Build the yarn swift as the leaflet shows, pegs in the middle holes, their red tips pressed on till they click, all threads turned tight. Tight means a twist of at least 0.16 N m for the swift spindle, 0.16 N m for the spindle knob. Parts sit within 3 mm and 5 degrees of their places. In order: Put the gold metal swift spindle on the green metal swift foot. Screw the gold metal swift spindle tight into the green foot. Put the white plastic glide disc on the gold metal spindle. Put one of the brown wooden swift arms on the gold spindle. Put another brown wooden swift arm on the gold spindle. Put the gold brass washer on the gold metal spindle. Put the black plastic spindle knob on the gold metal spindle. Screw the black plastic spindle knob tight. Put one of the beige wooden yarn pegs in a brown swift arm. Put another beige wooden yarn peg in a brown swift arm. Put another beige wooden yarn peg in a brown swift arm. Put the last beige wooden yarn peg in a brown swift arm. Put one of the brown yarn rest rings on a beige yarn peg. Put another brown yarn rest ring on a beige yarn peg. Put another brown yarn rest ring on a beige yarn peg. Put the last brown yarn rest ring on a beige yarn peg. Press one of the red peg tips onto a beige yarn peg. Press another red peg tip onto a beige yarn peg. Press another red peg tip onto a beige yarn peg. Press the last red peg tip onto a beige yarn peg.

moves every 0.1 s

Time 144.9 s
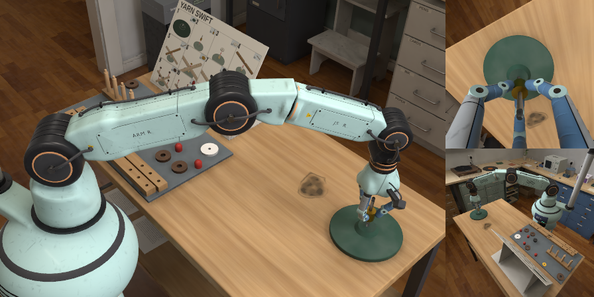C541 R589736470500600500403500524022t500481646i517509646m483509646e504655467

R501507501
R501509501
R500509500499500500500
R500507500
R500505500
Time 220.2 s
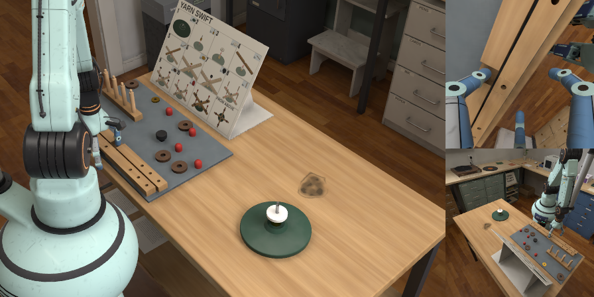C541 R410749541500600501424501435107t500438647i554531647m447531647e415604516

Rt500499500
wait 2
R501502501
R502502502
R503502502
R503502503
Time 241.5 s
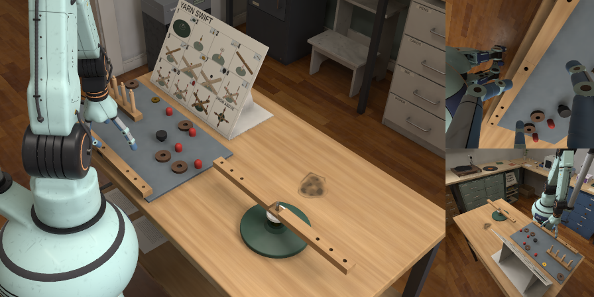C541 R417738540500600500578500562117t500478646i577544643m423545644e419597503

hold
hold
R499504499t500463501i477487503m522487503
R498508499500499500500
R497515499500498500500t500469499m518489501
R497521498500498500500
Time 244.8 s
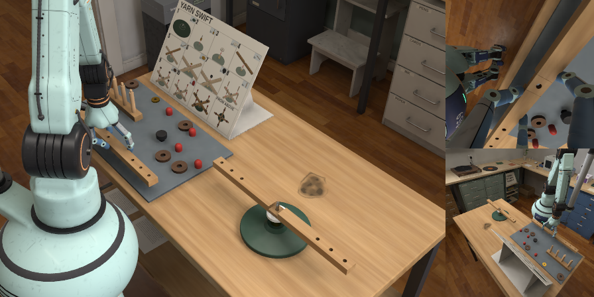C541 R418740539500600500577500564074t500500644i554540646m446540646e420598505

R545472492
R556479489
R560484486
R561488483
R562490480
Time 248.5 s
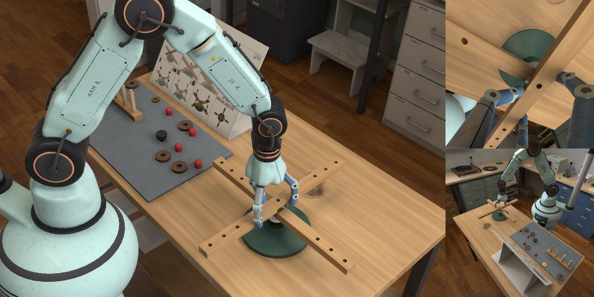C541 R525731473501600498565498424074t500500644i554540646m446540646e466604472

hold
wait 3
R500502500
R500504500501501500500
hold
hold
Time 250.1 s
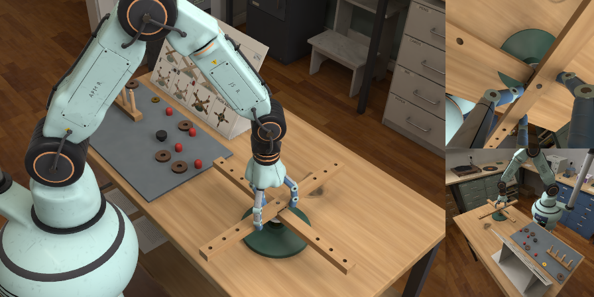C541 R525733473502600498565497424074t500500644i554540646m446540646e467605472

hold
R500500500
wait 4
R500503500
R500506500
R500507500
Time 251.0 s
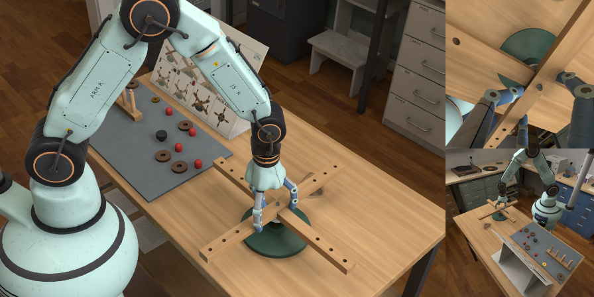C541 R525735473502600498564497424074t500500644i554540646m446540646e469606472

R500505500
R499503500
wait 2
Rt500514491i498492501m502492501
Rt500502499i500493502m500493502
Rt500472509i506497502m494496502
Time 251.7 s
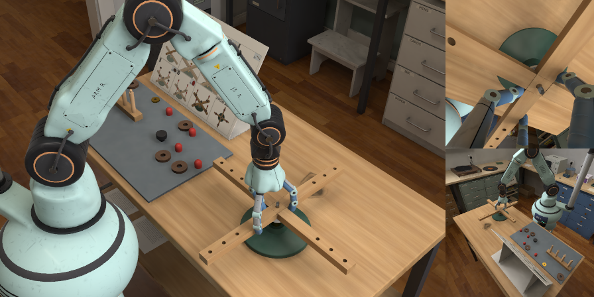C541 R525737473502600498564497424074t500499644i554540646m446540646e470606472

Rt500439510i512500502m488500502
Rt500434504i515502500m486504500
Rt500448494i510502499m490502499
R500500500t500472492i506499499m495500499
Ri504498500
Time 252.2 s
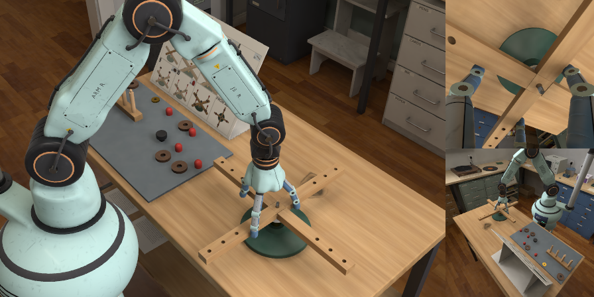C541 R525736473502600498564497424141t500426650i569543647m431542647e469606472

hold
Ri502498500
R501497499t500513500i489493500m510494500
R502492498
R502484498t500511500i490494500m509494500
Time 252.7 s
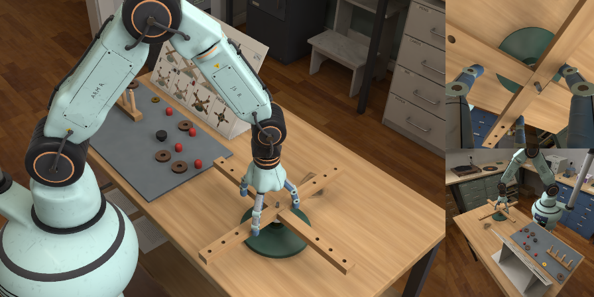C541 R526735472502600498564497424129t500429647i564538647m437537647e469606472

R499476501t500506500i490494500m495502500
R494473510500498500500t500505500i490493500
R488477522500497500500t500505500i490494500
R481484533500496501500t500505500i490494500
R475492542500494501500t500506500i490494500
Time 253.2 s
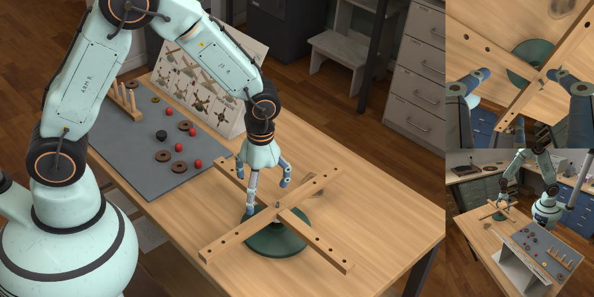C541 R522724478502600498567497426117t500437647i551529647m433539647e458599474

R472498548500492500500t500506500i490494500
R471501549501490501500t500505500i490494497
R471503549501488501500t500504500i490494493
R472505549501486501500t500504499i489494488
R471505550501486501500t500505500i489494489
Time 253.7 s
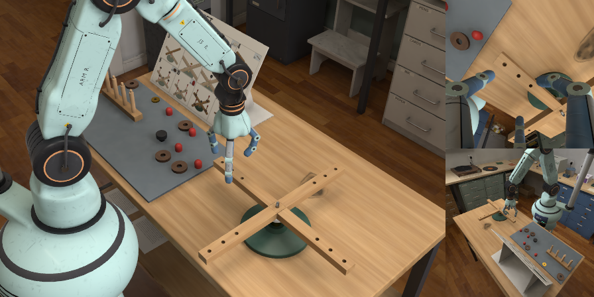C541 R505723507502600498581497442097t500446647i532519640m432539647e450597484

R471505550501486501500t500505500i491495493
R472505550501485501500t500506500i497498497
R472505550501485501500t500506500i497498499
R471505550501485501500t500509496
R471505550501485501500t500512491i498499500
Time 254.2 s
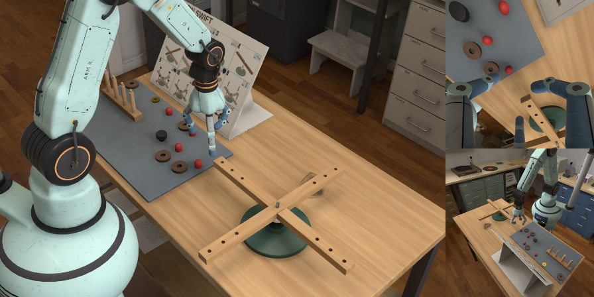C541 R488726535502600498594498466084t500455646i524514633m432539647e445599495

R472505549501485501500t500511489
R472505549501486501500t500512490
R472505550501486501500
R471505550501485501500
R472505550501485501500
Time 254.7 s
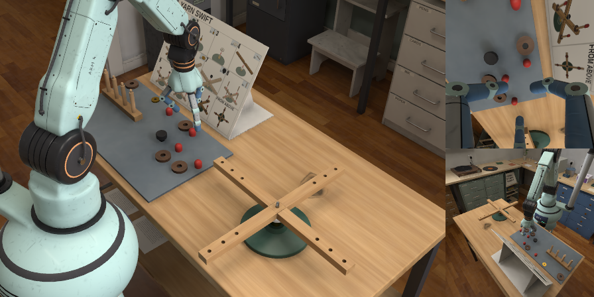C541 R474728559501600499600499490073t500471633i523513633m432539647e441604509

R472505549501485501500
R472505549501485501500
R472505550501485501500t500500502i498499499m503498501
R472506549501486501500t500501504i489494494m518490504
R472508549500486501500t500495503i501500500m508495499
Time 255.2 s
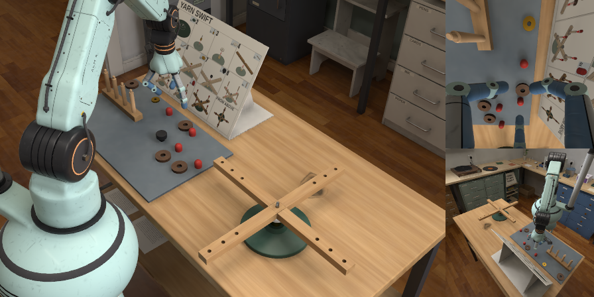C541 R456731589500600499598500521066t500472635i520512631m437536649e436614524

R473510547500487500500t500501498i503502502m506497498
R476514543501489500500m503498497
R481517534501492501500m508496499
R487520523501493501500m510494500
R492518514501495500500t500501500m510494500
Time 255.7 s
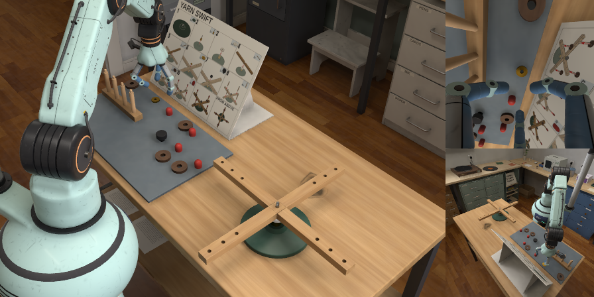C541 R445738608500600498592501538059t500473633i523513633m449530647e432629538

R497513506501497500500t500492505m510494500
R499507502t500490506m510494498
R500504500m510494494
Rm510494490
Rm511494488
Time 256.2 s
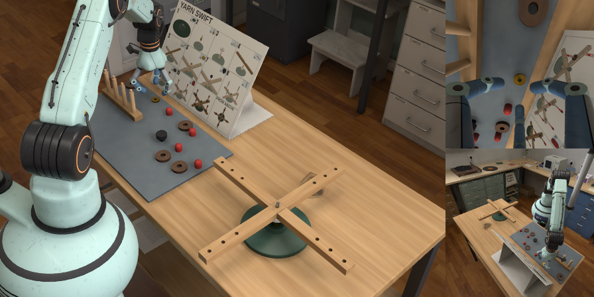C541 R443743611500600499591500542052t500464638i523513633m465520643e431632540

Rm510495492
Rt500508496i493496496m506497500
Rt500518490i484491489m514492496
Rt500505495i501501501m502499499
Rt500499498i507504504m499500498
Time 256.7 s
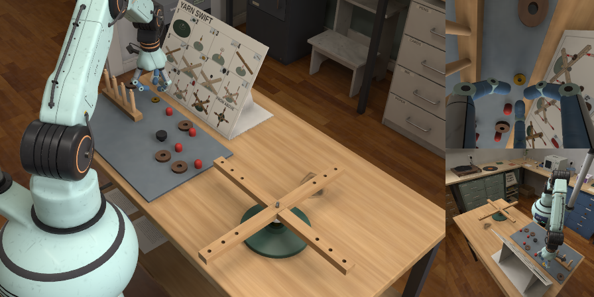C541 R443743611500600499591500542025t500475632i513508627m481511633e432632540

Rt500500501i507504504m499501498
Rt500501501i504502502m498501500
R500504500t500501500
R500510500i502501501m498501501
R500517500
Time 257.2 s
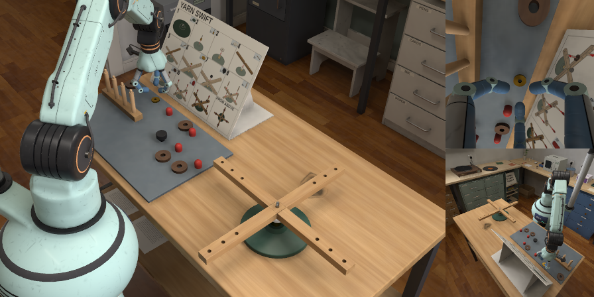C541 R443744611500600499591500542035t500474633i522513633m478513632e432633541

R500524500
R500525499
R500518500
R500509500
R500503500
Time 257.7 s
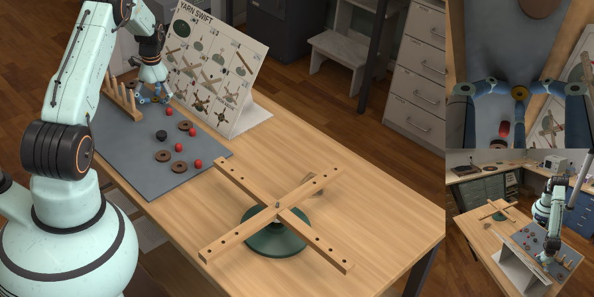C541 R443755611500600499591500542036t500473632i522513632m477513633e432638544

hold
hold
Rt500513500i490494500m510494500
hold
Rt500502500i498499500m502498500
Rt500499498i498499498m502499498
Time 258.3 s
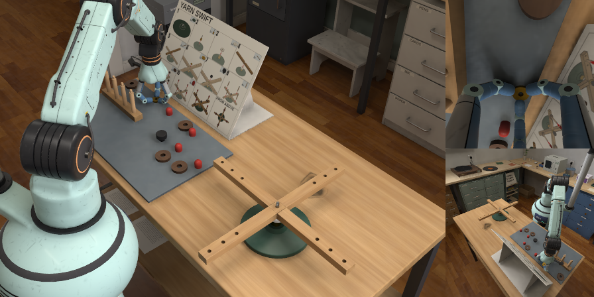C541 R443755611500600499591500542022t500482633i517510633m483510633e432638544

R500502500t500500497i497498496m503498496
Rt500503498i496498497m504498497
hold
Rt500502500i496498499
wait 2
R500494500
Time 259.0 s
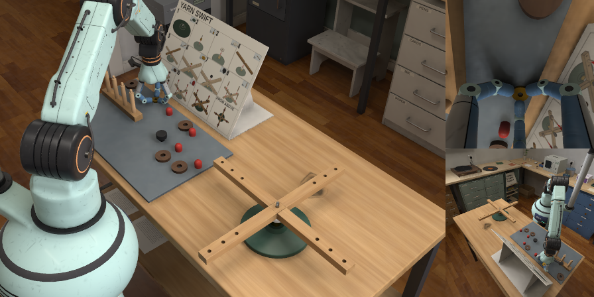C541 R443755611500600499591500542022t500481632i517509632m483509632e432638544

R501486499500499500500
R506476491
R513470480500499500500i497499498
R522471466500497500500
R529477455500496500500
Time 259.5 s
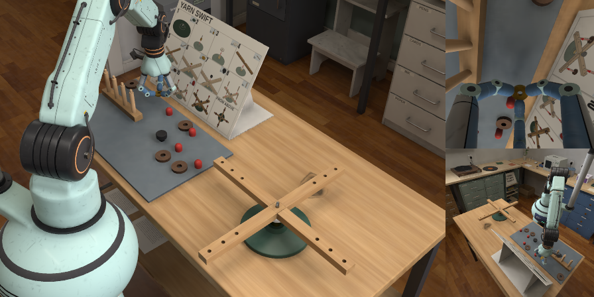C541 R449743602500600500590500545021t500481632i516509632m483509631e434626536

R533483449500494500500m503498499
R534487447499493500500
R534490447499492500500
R535490447499491500500m504499498
R534490447499490500500t500502498
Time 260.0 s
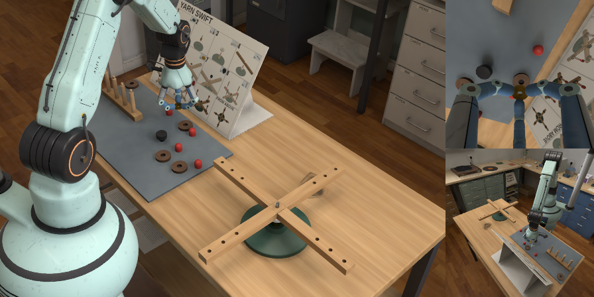C541 R468736574500600501583500556021t500481632i516509632m483509632e442611518

R534491446499489500500
R534491446499490500500
R535491446499490500500t500502499
R535491447499490500500
R535491447499490499500
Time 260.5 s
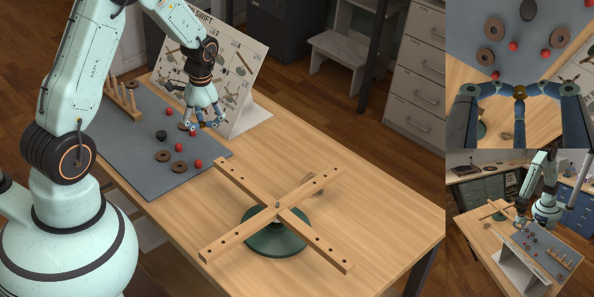C541 R485731547499600501571500570021t500481631i516509632m483509632e448603501

R535490447499490499500
R535490447499490500500
R535491447499490500500
R535491446499490499500
R535491447499490499500
